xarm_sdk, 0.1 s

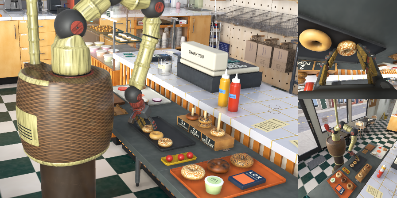R 499 0 872, 57 17 -80, -23 97 5, 66. Base. Camera -839 -1325 1674, 67 67 -33, 71 -70 4
arm.set_servo_cartesian([498.5, 0.3, 872.3, 176.5, 36.4, -169.0])
arm.set_gripper_position(424)
base.move(0.0, 0.0, 0.0)

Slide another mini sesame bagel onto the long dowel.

arm.set_servo_cartesian([498.3, 0.5, 877.6, 176.5, 36.3, -169.0])
arm.set_gripper_position(420)
base.move(-0.1, -0.1, 0.0)
